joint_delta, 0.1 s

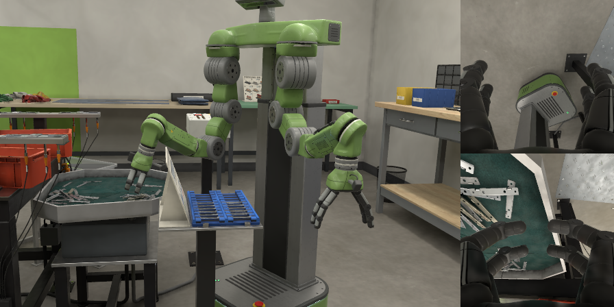R joints -9 -10 31 96 113 134 81, 486 -202 74, 22 -25 -94, 61 79 -6, 24, tips 18 -20 131, 18 20 131, -18 20 130, -18 -20 130. L joints 64 -26 78 59 58 -145 140, 245 540 114, 0 0 -100, 83 -56 0, 126, tips 18 74 147, 18 -74 147, -18 -74 147, -18 74 147. Torso joints 534. Base. Camera 1234 1228 514, -63 -75 -18, -77 64 2

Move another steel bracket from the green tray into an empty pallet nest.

R579573457439552424501501t500499500i500500500m500499500r500500500 B500500500
